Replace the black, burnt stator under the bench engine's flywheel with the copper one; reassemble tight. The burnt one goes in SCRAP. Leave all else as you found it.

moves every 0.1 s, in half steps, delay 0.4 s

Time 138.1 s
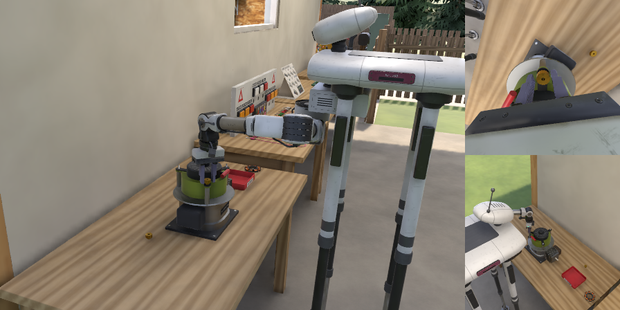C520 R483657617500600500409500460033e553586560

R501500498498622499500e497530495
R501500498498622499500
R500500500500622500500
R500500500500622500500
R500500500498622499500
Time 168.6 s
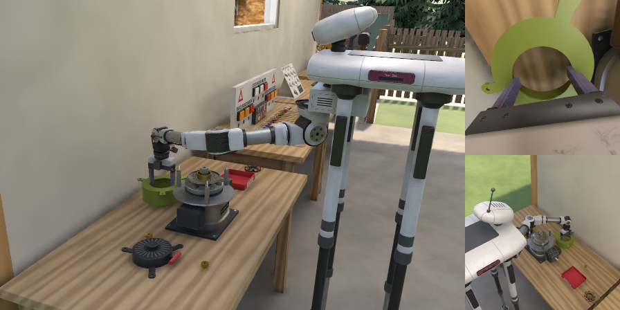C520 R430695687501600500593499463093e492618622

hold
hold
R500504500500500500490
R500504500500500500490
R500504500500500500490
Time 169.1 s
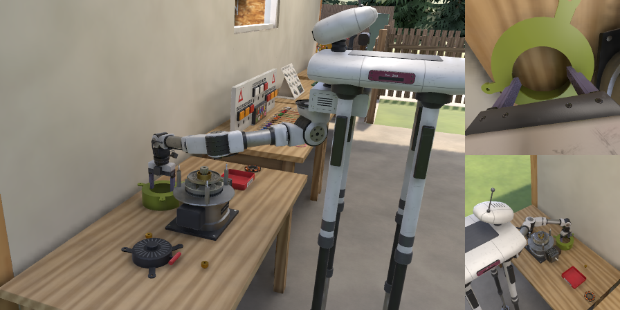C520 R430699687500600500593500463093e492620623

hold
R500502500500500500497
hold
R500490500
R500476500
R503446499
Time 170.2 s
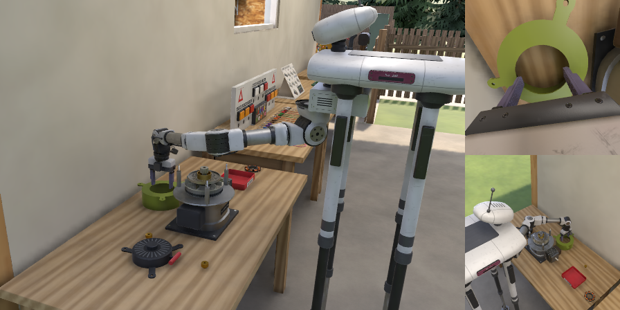C520 R430692687500600500593500463080e492618622

R546388460498542499500
R558398451498552499500
R570412441498564499500
R581428432499574497500
R590450424499582497500
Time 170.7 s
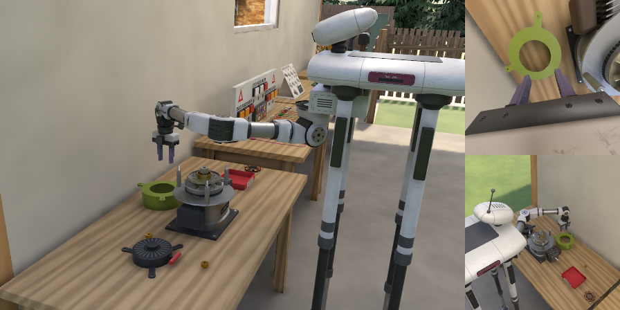C520 R436660681499600500584500446048e495602613

R595470419499586497500
R599492416498590499500
R597512416499590497500
R585528427499578497500
R563540447501558498500
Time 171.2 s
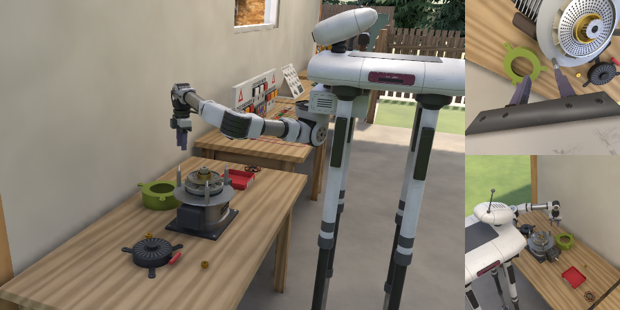C520 R456641664499600500535500406048e507592593

R538540468501538498500
R518530485
R506516496
R500506500498502499500
R500502500
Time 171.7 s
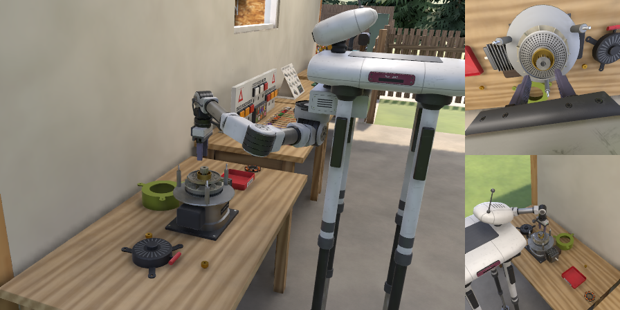C520 R477645646500600500469500405048e525599571

R500502500500500500500
hold
hold
hold
hold
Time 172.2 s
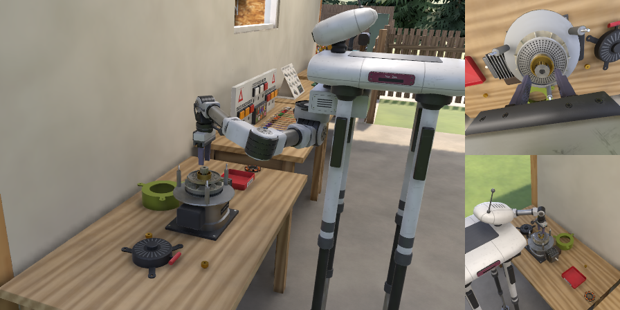C520 R478648645500600500465500407048e527602569

R502512501
R502524501
R500536500
R500540500
R500532500
R500520500
R501510498
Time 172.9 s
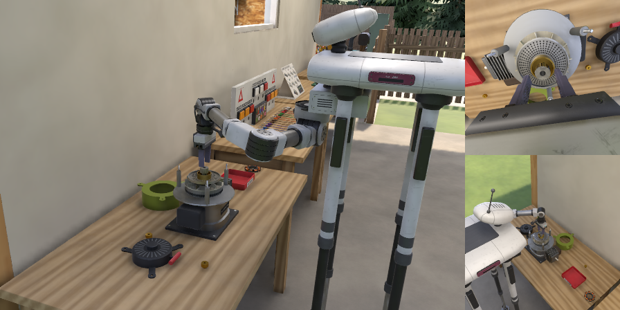C520 R478651645500600500465500406048e527603569

hold
hold
R499500502500500500470
hold
R500500500
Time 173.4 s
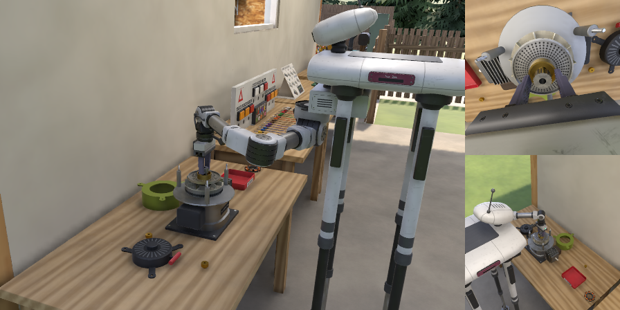C520 R478658645500600500465500406048e528607569

hold
hold
hold
hold
hold
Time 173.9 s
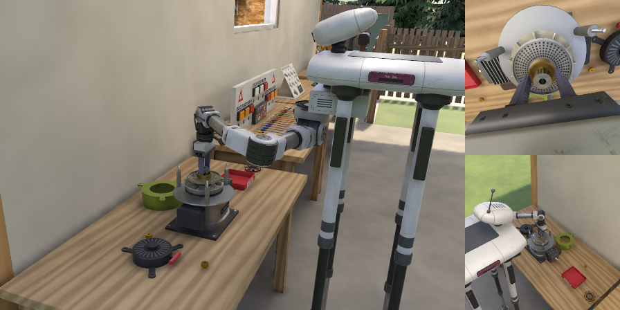C520 R478658645500600500465500406041e528607569

R500500500500468500500
R500500500500432500500
R500500500500406500500
R500500500502392501500e503496497
R500500500502386501500
R500500500502384501500
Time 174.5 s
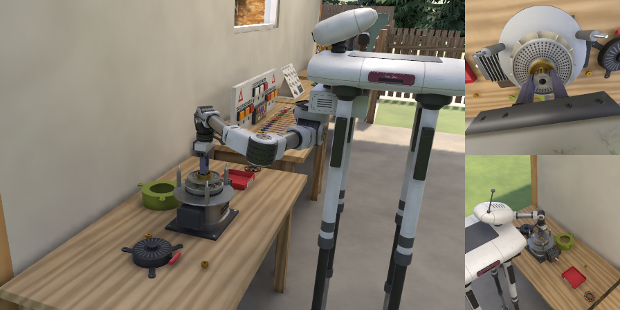C520 R478658645500600500480500402031e528606569

R500500500502384501500
R500500500502384501500
R500500500501384503500
R500500500501384503500e505492497
R500500500501384503500
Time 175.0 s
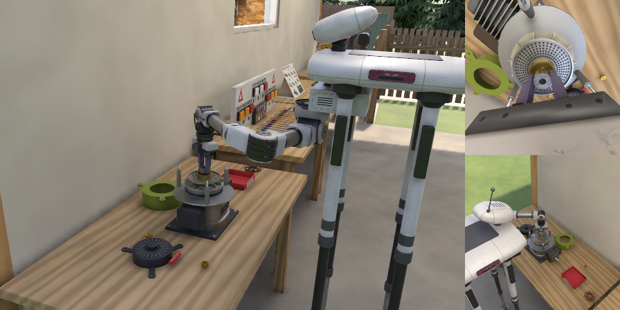C520 R478658645501600499571499430031e528604569

R500500500501384503500
R501500498501384503500
R500500500501384503500e505490497
R502500501501384503500
R502500501499386502500
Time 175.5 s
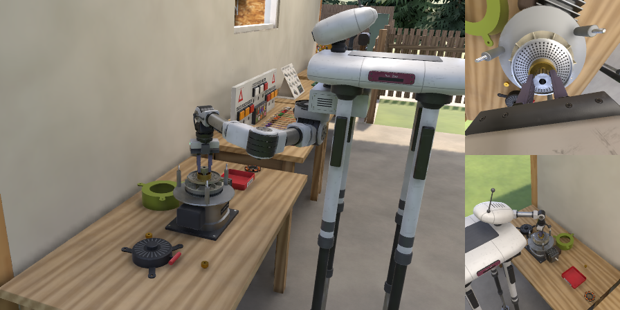C520 R478658645501600500596499527031e528601569

R502500501499386502500
R502500501499384502500
R502500501499384502500e504484501
R502500501499384502500
R502500501499384502500
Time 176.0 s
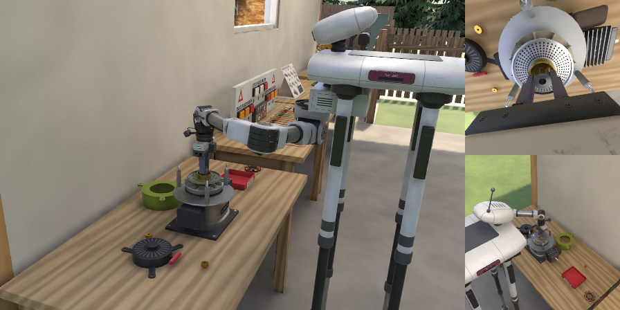C520 R478658645501600500524499597031e528597569

R502500501499384502500
R502500501499386502500e503478503
R502500501500388500500
R501500503500398500500
R501500503500416500510
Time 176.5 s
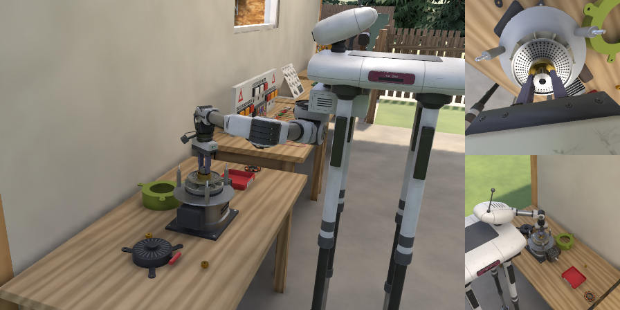C520 R478658645501600500427500569031e529592570

R501500503500450500500
hold
hold
R500500500500506500500
R500500500500534500500
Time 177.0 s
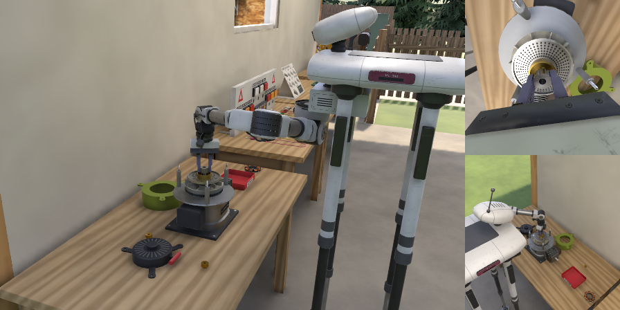C520 R478658645500600500401500487033e530586571

R500500500500568500500
R500500500500598500500
R499500497499614502500e498530493
R500500500499620502500
R500500500500620500500
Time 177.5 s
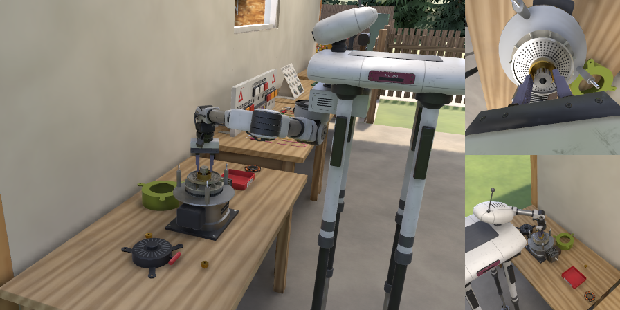C520 R478658645501600500400501501041e530586571

R500500500498622499500
R500500500498622499500
R500500500500622500500
R500500500500622500500
R500500500500622500500
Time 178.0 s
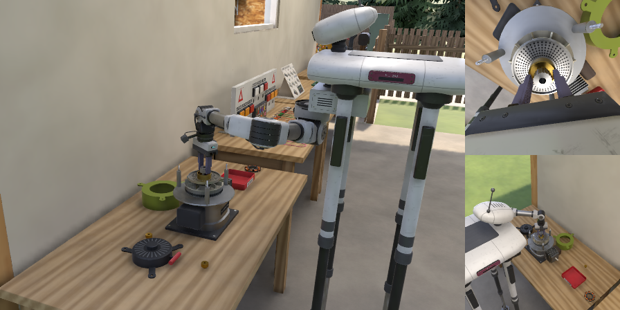C520 R478658645500600500450500587041e529592569

R500500500498620499500
R500500500500620500500
R500500500500622500500e499522497
R501500498500622500500
R500500500498622499500
